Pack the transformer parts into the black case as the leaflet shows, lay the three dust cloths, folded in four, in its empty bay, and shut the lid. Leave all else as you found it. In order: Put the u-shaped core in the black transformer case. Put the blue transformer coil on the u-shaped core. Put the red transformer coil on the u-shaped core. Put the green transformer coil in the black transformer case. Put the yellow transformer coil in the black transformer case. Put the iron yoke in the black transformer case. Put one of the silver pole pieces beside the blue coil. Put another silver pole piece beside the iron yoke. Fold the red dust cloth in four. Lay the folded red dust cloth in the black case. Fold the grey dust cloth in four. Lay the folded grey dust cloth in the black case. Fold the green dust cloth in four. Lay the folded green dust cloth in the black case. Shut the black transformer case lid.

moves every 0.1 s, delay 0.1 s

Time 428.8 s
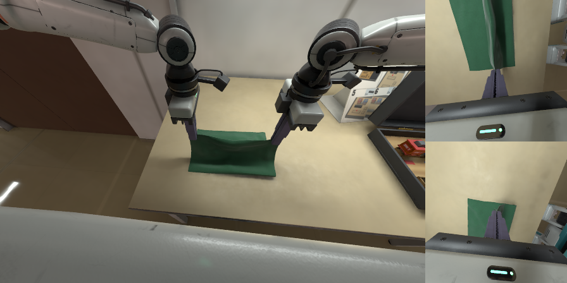C554 R549593318500600499493499400003e607507276 L484593323500600500493500400002e416503301 E506554

R502519522 L502519522
R502521521 L502521520
R502523518 L502524518e510512507
R502525515 L502525515
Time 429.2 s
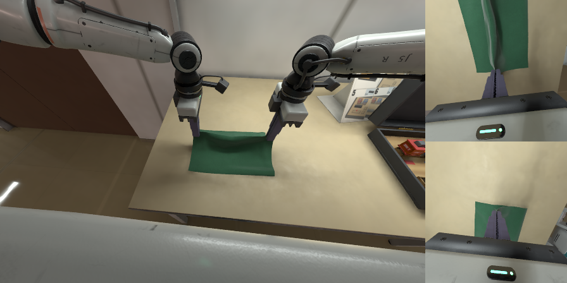C554 R550602328500600499493500400003e604513281 L485603332500600500493500400002e420509304 E506554

R501525510 L501524510
R500523506e495509506 L500523506
R500518502 L500519503
R500514501 L500514501
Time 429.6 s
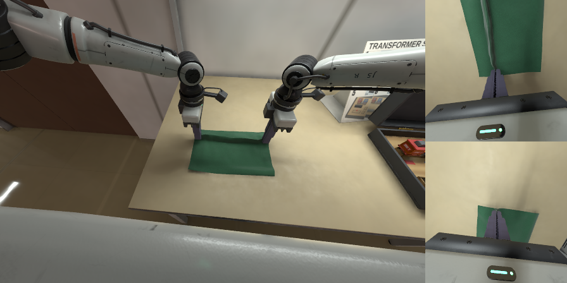C554 R550612331500600500493500400003e602517284 L485612335500600500493500400002e422515307 E506554

R500508500 L500507500
L500502500
hold
hold
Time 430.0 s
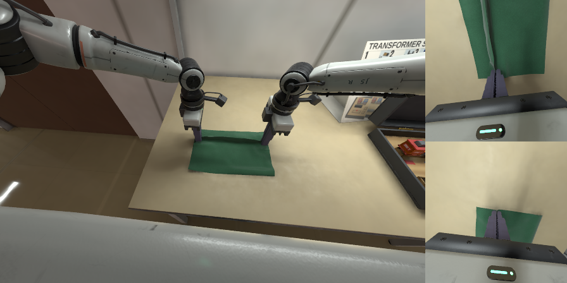C554 R550614331500600500493500400003e601518284 L485614335500600500493500400002e422516307 E506554

hold
R500502500 L500502500
R500504500 L500504500
hold
L500501500
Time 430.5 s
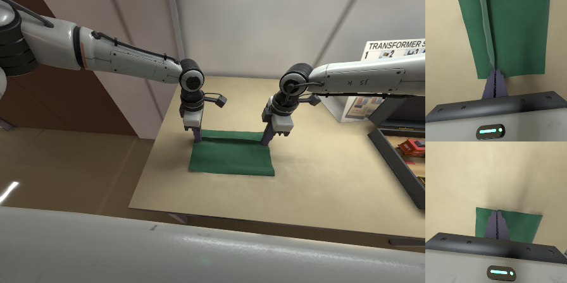C554 R550615331500600500493500400003e601519284 L485615335500600500493500400002e422517307 E506554

hold
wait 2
R501501505500500500540 L500501505500500500540
R501501510500500500540 L501501510500500500540
R500502512500500500540 L501502512499500500540
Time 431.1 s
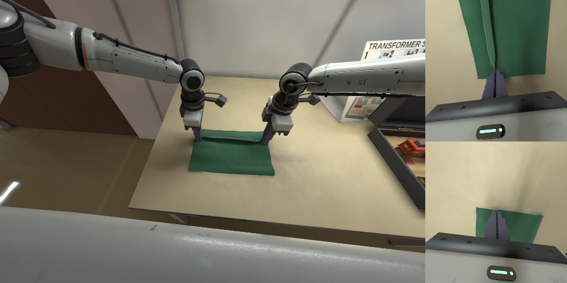C554 R550615333500600500493500400005e601519285 L485615338500600500493500400002e423517308 E506554

R500501512500500500540 L501501511499500500540
R501501507 L500501507500500500533
hold
hold
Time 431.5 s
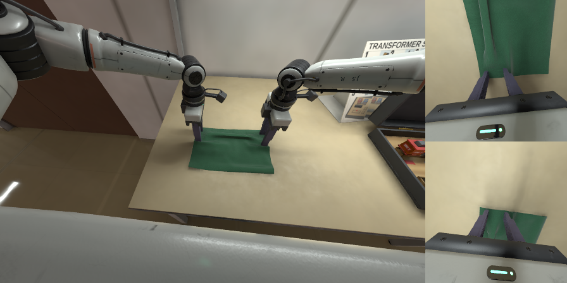C554 R550615336500600500493500400044e599520286 L485615341500600500493500400042e424519308 E506554

hold
hold
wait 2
R500492500 L500492500e502492499
R500483500500499500500 L501483500500501500500
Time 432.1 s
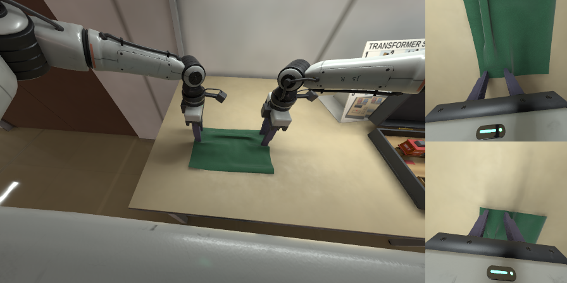C554 R550615336500600500493500400045e599519286 L485615341500600500493500400045e424517308 E506554

R499478499500496500500 L501478500500504500500
R499479498500492500500 L501479501500507500500
R498485496500489500500 L502484502500511500500
R497489492500487500500 L503489503500513501500
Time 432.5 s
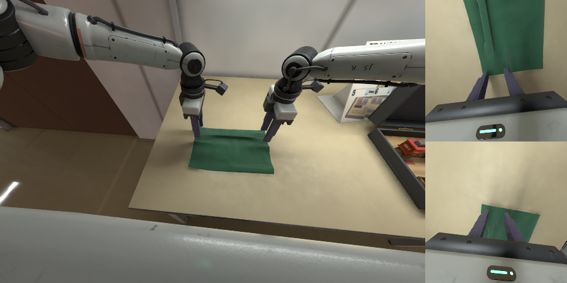C554 R550606335500600500502500400045e601516284 L486606341500600500485500401045e423514307 E506554

R497492489499487500500 L503492504500514501500
R496493487499487500500 L504493505500514500500
R495493485500486500500 L505494505500513500500
R495494483500486500500e505492494 L505494505500513500500e506498501
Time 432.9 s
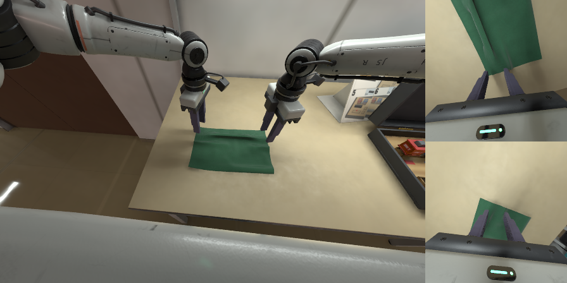C554 R548602330500600500522500402045e603514282 L487602343500600500464500407045e425514307 E506554

R495495482500487500500 L505495506500514500500e507499501
R494496481500487500500 L506495506500514500500e507501501
R494496482500486500500 L507497505500513500500e506502501
R494497482499486500500 L507497505500513500500
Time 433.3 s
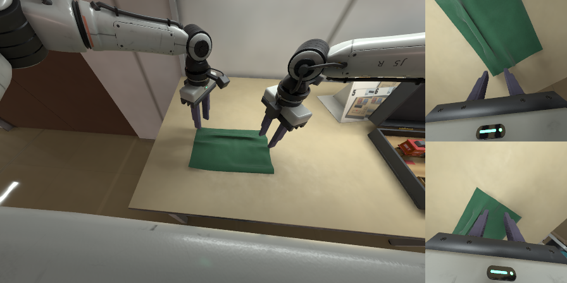C554 R546600322500600501542500409045e605511280 L490600345500600500446500416045e428514307 E506554

R494498483499487500500 L506497505500513500500
R494498484500487500500 L507498504500513500500
R494498486500487500500 L507499503500514500500
R494499488499487500500 L507500501500514500500
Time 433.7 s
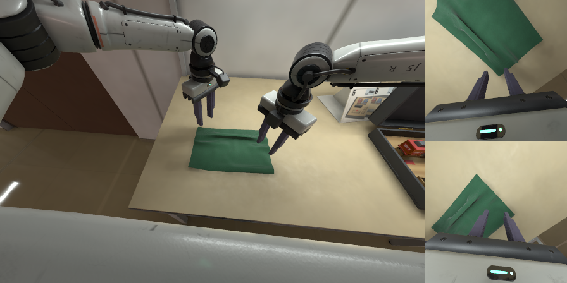C554 R543599315500600501560500420045e606511278 L493599347499600500430499429045e431516308 E506554

R493500490499486500500 L507500500501513500500
R492501492500486500500 L508500499501513500500
R491501493500487500500 L510500498500513499500e506499500
R490501494500487500500 L511500499500513500500
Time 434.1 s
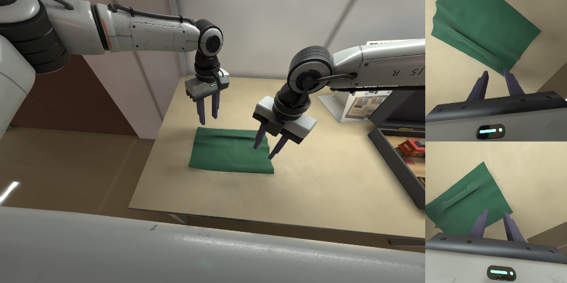C554 R540599311500600500576500435045e605511280 L496599347500600500416500445045e434516309 E506554

R488500495500487500500 L512500499500514500500
R485500495500486500500e489497507 L513501498500514500500
R483502495499486500500 L514502497500513500500
R483502496499487500500 L515502497500513500500
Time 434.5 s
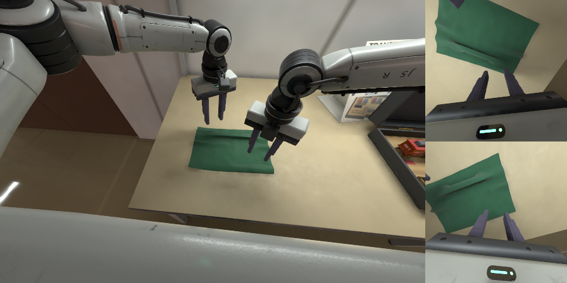C554 R534599308500600500588500452045e600511283 L502599346500600500407500464045e439518309 E506554

R482502498500487500500 L516502497500514500500
R481502498500487501500 L516502497500514500500
R479503498500486501500 L517503497500513500500
R479503499500486500500 L518504497500513500500
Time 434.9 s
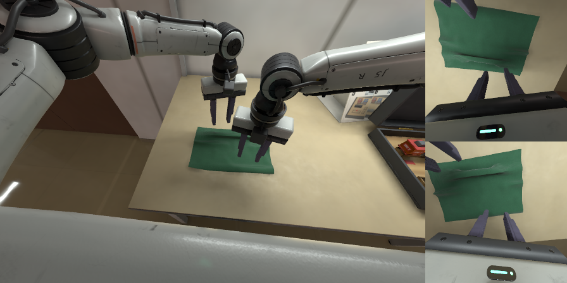C554 R526600307500600500596500471045e594512287 L509600345499600500401499485045e445520309 E506554

R481503500500488500500 L518503497500512499500e516502499
R483503501500490500500 L516503497500511499500
R486503501501491500500 L513503497501509500500
R489503501500493501500 L509503498501506500500
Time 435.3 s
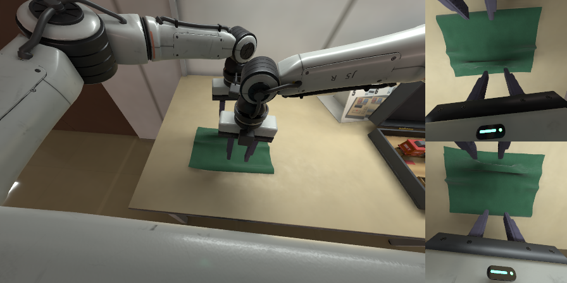C554 R518602307501600500599499489045e587513291 L516602343500600500400500503045e451521309 E506554

R494502500 L505501499500503500500
hold
R500500500501500500500
hold
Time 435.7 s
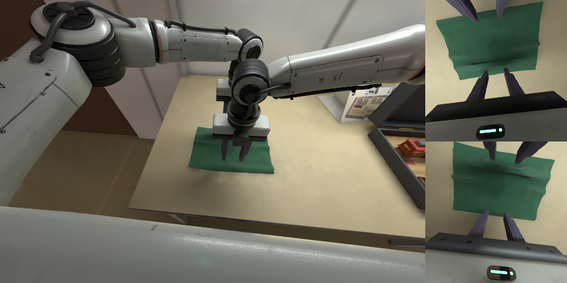C554 R515602307500600500600500493045e586514291 L518602343499600500400499507045e453522308 E506554

hold
R500503500 L501503498
R500508500 L501507495
R500512501500501500500 L500511493500501500500
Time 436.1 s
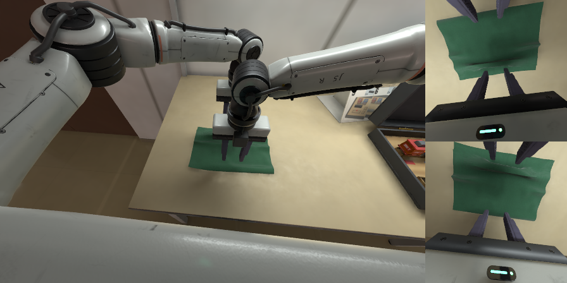C554 R515603307500600500600500493045e586515291 L518603342500600500400500507045e452522309 E506554

R500514501e497504502 L499513492
R500515500 L499515492
R499516500500501500500 L500516494500501500500
R500516500 L500517495
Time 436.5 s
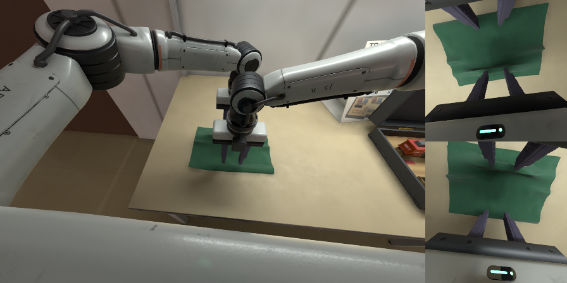C554 R515610307500600500600500492045e584517293 L518609339500600500400500508045e451525309 E506554

R500515500 L500516496
R500512500 L500513498e502503500
R500508501 L498514499
R500504501 L500506500
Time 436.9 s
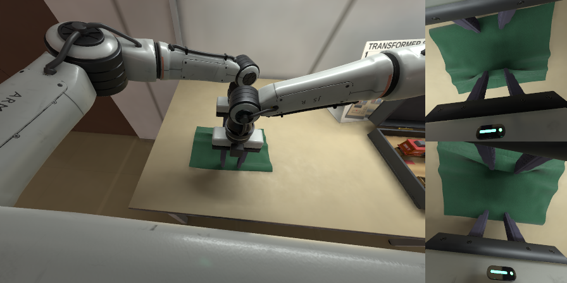C554 R515615307500600500600500492045e584520293 L518615338500600500400500509045e452527309 E506554

hold
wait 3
R500503500500500500493 L500503500500500500493
hold
hold
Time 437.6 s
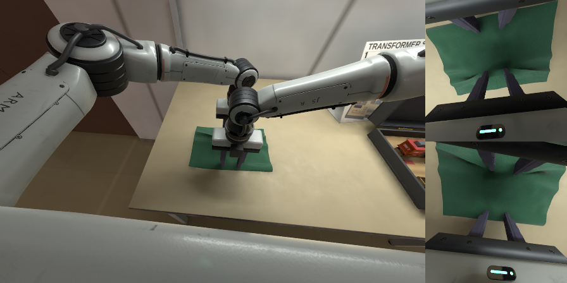C554 R515615308500600501600500491045e584520294 L518615338500600501400500509045e452527310 E506554

R500502500
L499504500499500500493
R501503500499500500493
L499503500500500500493
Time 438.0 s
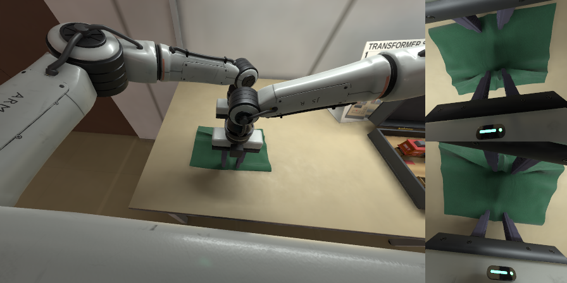C554 R515615308500600500600500491031e584520294 L518615338500600500400500509032e451527310 E506554

R501502500500500500493
L499503500499499501493
R500503500500500500493
L500504500500500500493
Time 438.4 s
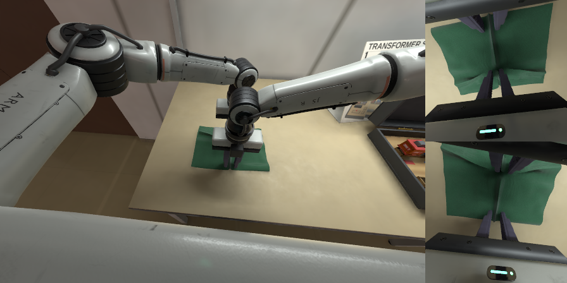C554 R515615308500600501600500491017e584520294 L518615338500600500400500508019e452527309 E506554

R501503499499500500493
L499504500500500500495
R501503500499500500496
L500504500500500500497
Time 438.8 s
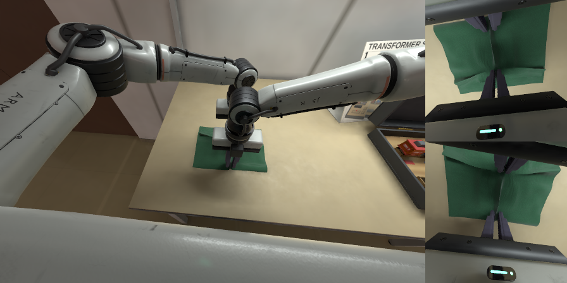C554 R515615308500600500600500491006e584520294 L518615338500600501400500508006e451527310 E506554

R501503499500500500497
L500503500
hold
L500503500499500500497
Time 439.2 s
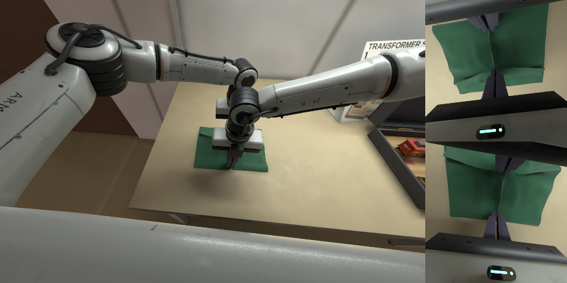C554 R515615308500600501600500491004e584520294 L518615338500600501400500508003e451527310 E506554

L500504500
hold
hold
R501504499 L500503500
hold
hold
L500504500
R501503499
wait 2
R501496499 L500497500500500501500
R501489499499500499500 L500490500
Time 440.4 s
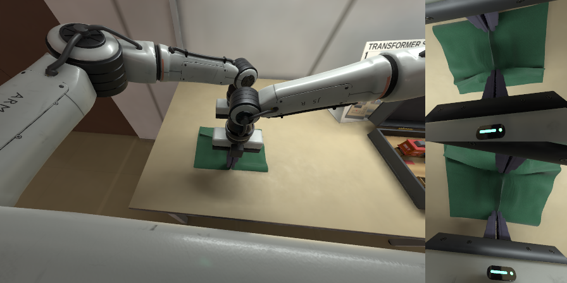C554 R515615308500600501600500491004e584520293 L518615338500600500400500508002e451527309 E506554

R500484500 L500484500
R499483499 L499482500
R500484499499499500500 L499483501
R501485500 L500485500
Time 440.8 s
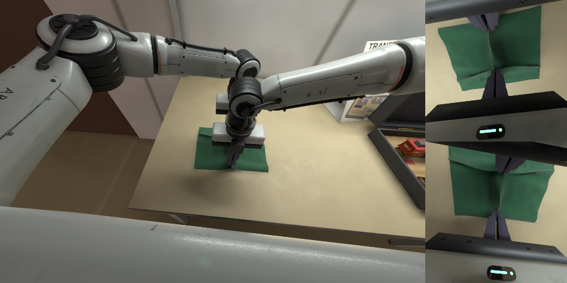C554 R515609307500600500600500492004e585516292 L518609338500600500400500508002e450524309 E506554

R500490500 L500491500
hold
hold
hold
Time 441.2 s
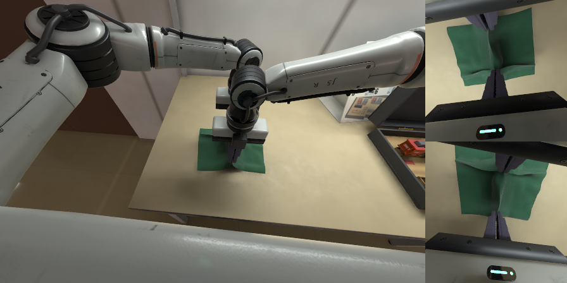C554 R515605307500600499600500492004e585515292 L518605338500600500400500508002e450522309 E506554

hold
L500498500500500500540
L500495501
L500495505
L500498508
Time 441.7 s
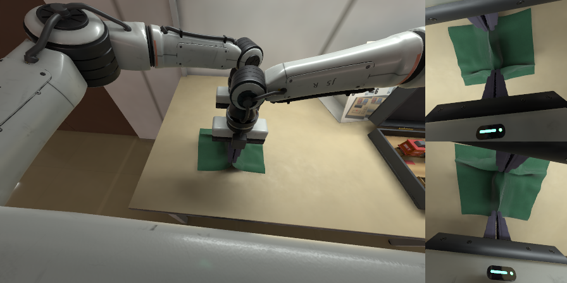C554 R515605307500600499600500492004e585515292 L518604338500600500400500508002e450522309 E506554

L500501510
L500502510
L500503511e507501499
L500504510
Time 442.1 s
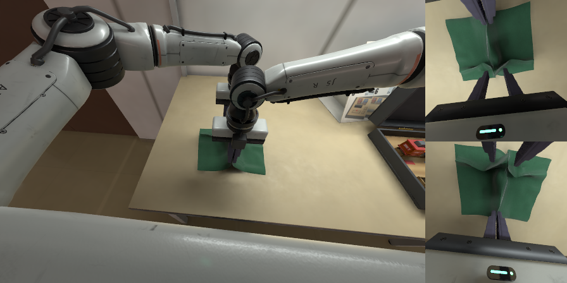C554 R515605307500600499600500492004e585515292 L518604342500600500400500508042e453523309 E506554

L500503508500500500500
L500503505
hold
L500500501
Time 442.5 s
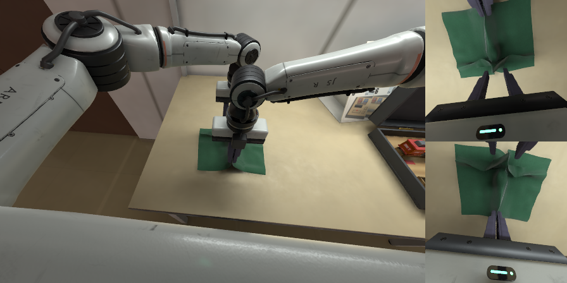C554 R515605307500600499600500492004e585515292 L518605345500600500400500508042e454524308 E506554

hold
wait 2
L502507501
L503514502
L502517502
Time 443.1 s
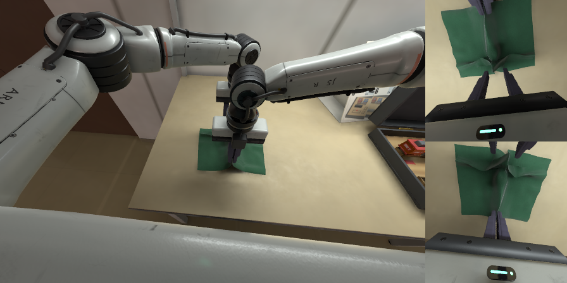C554 R515605307500600499600500492004e585515292 L518607346500600500400500508042e455526308 E506554

L501516502
L501516500
L500515500
L500509500
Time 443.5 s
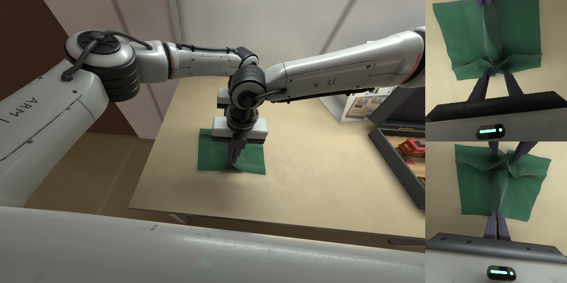C554 R515605307500600499600500492004e585515292 L519614346500600500400500508042e456531308 E506554

hold
L500502500
hold
hold
L500500500
hold
hold
hold
L500501500500500500517
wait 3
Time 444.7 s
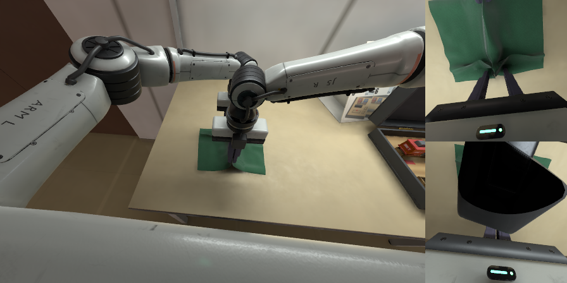C554 R515605307500600499600500492004e585515292 L519615346500600500400500508042e456531308 E506554

hold
hold
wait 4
L500501500500500500493
L500502500
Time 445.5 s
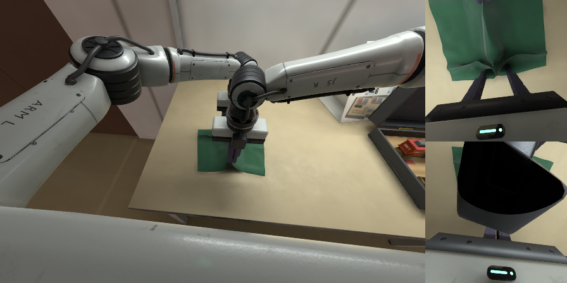C554 R515605307500600499600500492004e585515292 L519615346500600500400500508059e456531308 E506554

L500503500
L500503500500500500493
L500503500500500500493
L499503500500500500493
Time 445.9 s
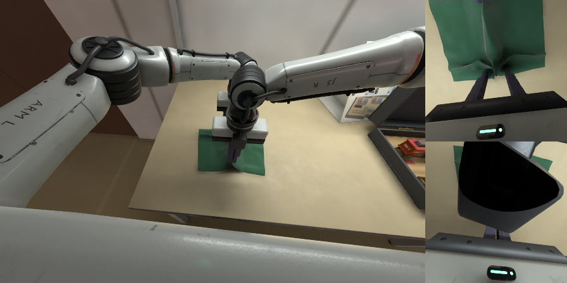C554 R515605307500600499600500492004e585515292 L519615346500600500400500508046e456531309 E506554

L499503500499500500493
L500503500499500500493
L500503500500500500493
L500503500500500500493
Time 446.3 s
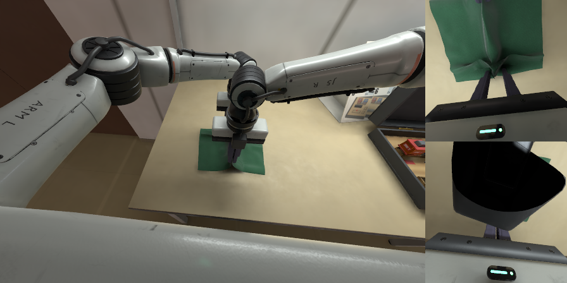C554 R515605307500600499600500492004e585515292 L519615346500600500400500508032e456531309 E506554

L500503500500500500493
L500503500500500500493
L500503500500500500493
L500503500500500500493
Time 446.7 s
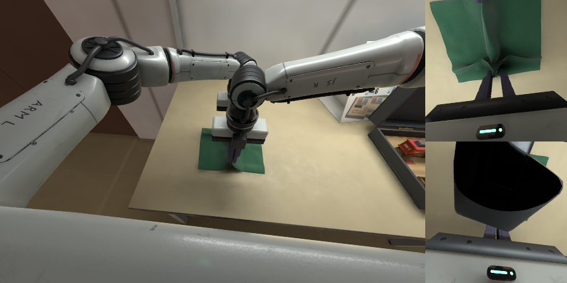C554 R515605307500600499600500492004e585515292 L519615347500600500400500508018e456531309 E506554

L500503500500500500493
L500503499500500500494
L500503499500500500496
L500503500499500500497
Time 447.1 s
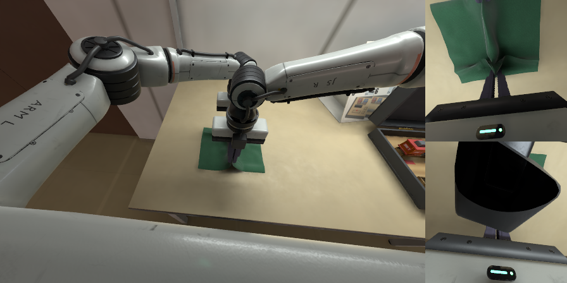C554 R515605307500600499600500492004e585515292 L519615346500600500400500508006e456531309 E506554

hold
L500503500500500500497
hold
hold
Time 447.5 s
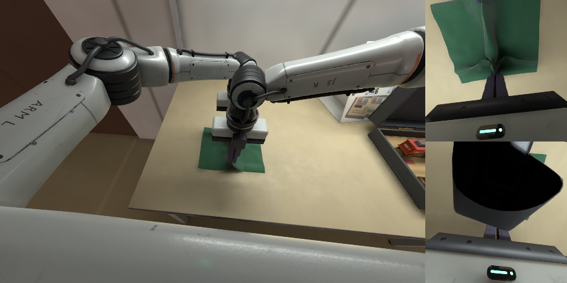C554 R515605307500600499600500492004e585515292 L519615347500600500400500508003e456531309 E506554

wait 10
R500495501 L500496500
R500488501500501500500 L500489500
R500482501 L500480500
R501479500 L500474499
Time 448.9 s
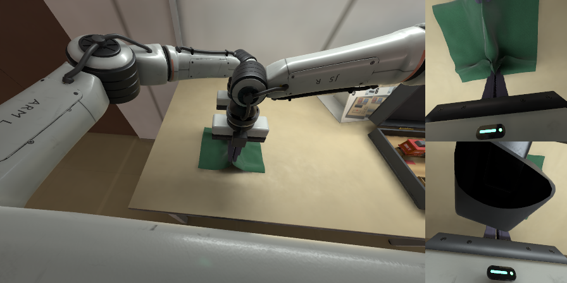C554 R515601307500600499600500491004e586513291 L519612346500600500400500508003e455529309 E506554

R500477500 L500472499500501501500
R500477499 L500473500e499483497
R500477499 L500473499500500500500e499483498
R500477499 L500473499e499484498
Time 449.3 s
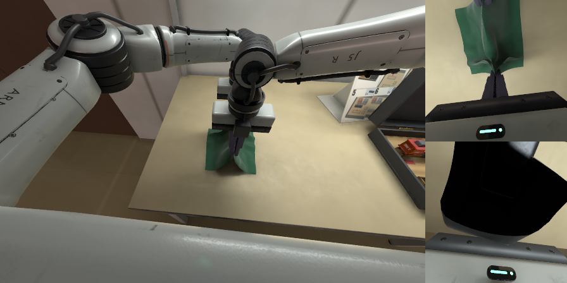C554 R515591307500600499600500491004e587508289 L519600346500600500400500509003e455522308 E506554

R500476498500500500500 L500473499
R500477498 L500473499
R500477498 L499473499
R500477498 L500473499
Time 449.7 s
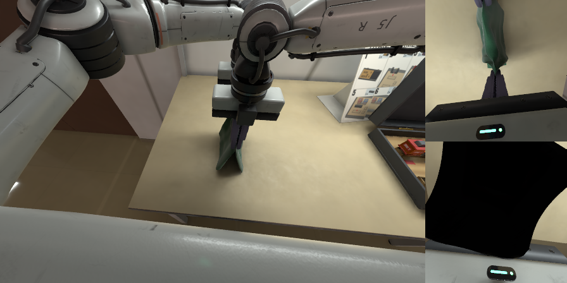C554 R515581306500600500600500491004e587504287 L519588346500600500400500509003e454516307 E506554

R500477498e499487494 L500474498
R500477498 L500473497
R499477497 L500473497
R499478497 L500474497e503485495
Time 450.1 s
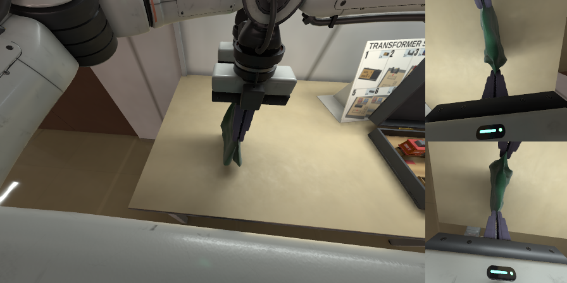C554 R515570305500600500600500491004e587498285 L519576345500600500400500509003e455510306 E506554

R500479498 L500476497
R500481498 L500478497
R500486498 L500483497
R500489498 L500488498
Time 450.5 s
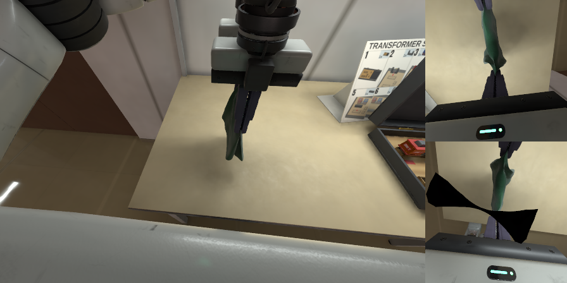C554 R515561304500600500600500491004e587495283 L519565343500600500400500509003e455506304 E506554

R500494499 L500493499
hold
hold
hold
